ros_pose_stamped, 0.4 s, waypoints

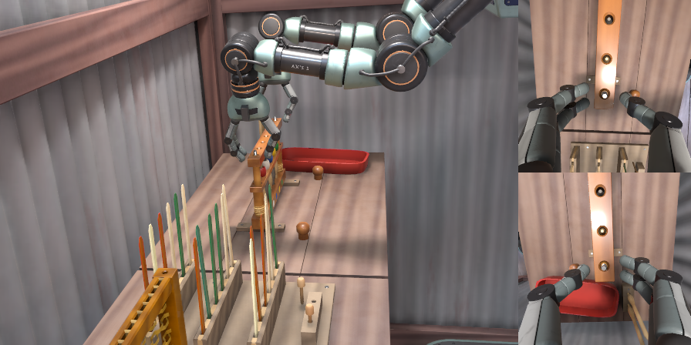R 612 -150 194, -1 22 -98, 100 0 -1, 41, tips 0 -29 146, 12 28 146, -12 29 147. L 612 145 194, -1 -22 -98, -100 0 1, 41, tips 0 29 146, 12 -29 147, -12 -29 147. Base. Camera 349 1373 613, 19 -92 -35, -98 -18 -7
right_pose: {position: {x: 0.6119, y: -0.1504, z: 0.1941}, orientation: {x: -0.704, y: -0.701, z: -0.075, w: 0.082}}
right_gripper: {position: 0.0407}
right_thumb: {thumb_x: 0.0000, thumb_y: -0.0292, thumb_z: 0.1459}
right_index: {index_x: 0.0115, index_y: 0.0284, index_z: 0.1465}
right_middle: {middle_x: -0.0115, middle_y: 0.0288, middle_z: 0.1468}
left_pose: {position: {x: 0.6123, y: 0.1449, z: 0.1944}, orientation: {x: 0.705, y: -0.701, z: 0.073, w: 0.080}}
left_gripper: {position: 0.0410}
left_thumb: {thumb_x: 0.0000, thumb_y: 0.0294, thumb_z: 0.1457}
left_index: {index_x: 0.0115, index_y: -0.0289, index_z: 0.1471}
left_middle: {middle_x: -0.0115, middle_y: -0.0285, middle_z: 0.1467}
base: {forward: 0.0000, left: 0.0000, turn_left: 0.000}

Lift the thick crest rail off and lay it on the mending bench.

right_pose: {position: {x: 0.6116, y: -0.1499, z: 0.1849}, orientation: {x: -0.704, y: -0.701, z: -0.072, w: 0.083}}
right_gripper: {position: 0.0414}
right_thumb: {thumb_x: 0.0000, thumb_y: -0.0293, thumb_z: 0.1459}
right_index: {index_x: 0.0115, index_y: 0.0291, index_z: 0.1464}
right_middle: {middle_x: -0.0115, middle_y: 0.0289, middle_z: 0.1468}
left_pose: {position: {x: 0.6121, y: 0.1452, z: 0.1853}, orientation: {x: 0.705, y: -0.701, z: 0.072, w: 0.084}}
left_gripper: {position: 0.0412}
left_thumb: {thumb_x: 0.0000, thumb_y: 0.0295, thumb_z: 0.1457}
left_index: {index_x: 0.0115, index_y: -0.0290, index_z: 0.1470}
left_middle: {middle_x: -0.0115, middle_y: -0.0291, middle_z: 0.1467}
base: {forward: 0.0001, left: 0.0000, turn_left: 0.000}
